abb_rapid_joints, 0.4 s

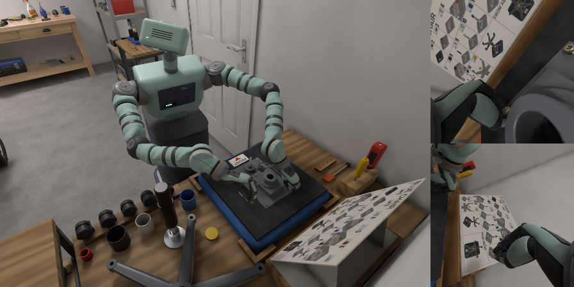R joints 86 23 -37 59 56 -44 0, 787 15 244, 57 12 -81, 53 71 47, 0, tips 10 36 103, 18 41 105, 3 42 105. L joints 96 49 -91 67 76 -74 89, 719 269 85, -7 21 -98, -95 -31 0, 10, tips 12 -24 104, 13 -55 105, 6 -37 62. Torso joints 124. Base. Camera 1144 -261 839, -70 32 -64, 44 90 -3
T_ROB_R: MoveAbsJ [85.8,23.2,-37.2,58.9,56.2,-43.8,0.4], vmax, fine, tool0;
T_ROB_R: g_MoveTo 0.0;
T_ROB_R: Set_thumb [10.1,35.9,102.8];
T_ROB_R: Set_index [18.0,41.2,105.0];
T_ROB_R: Set_middle [2.9,42.0,105.1];
T_ROB_L: MoveAbsJ [95.9,49.1,-91.4,67.3,76.3,-74.1,89.2], vmax, fine, tool0;
T_ROB_L: g_MoveTo 9.6;
T_ROB_L: Set_thumb [12.3,-23.6,104.2];
T_ROB_L: Set_index [12.6,-54.6,105.0];
T_ROB_L: Set_middle [5.7,-37.1,61.8];
Set_torso [123.7];
Set_base [0.0,0.0,0.0];

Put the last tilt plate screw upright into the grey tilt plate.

T_ROB_R: g_MoveTo 0.2;
T_ROB_R: Set_thumb [9.3,37.0,102.3];
T_ROB_R: Set_index [18.1,39.2,104.7];
T_ROB_R: Set_middle [3.1,41.7,104.2];
T_ROB_L: MoveAbsJ [95.9,49.2,-91.2,67.3,76.1,-73.7,89.2], vmax, fine, tool0;
T_ROB_L: g_MoveTo 10.2;
T_ROB_L: Set_thumb [12.6,-24.0,104.4];
T_ROB_L: Set_index [12.5,-54.4,104.9];
T_ROB_L: Set_middle [5.7,-37.1,61.9];
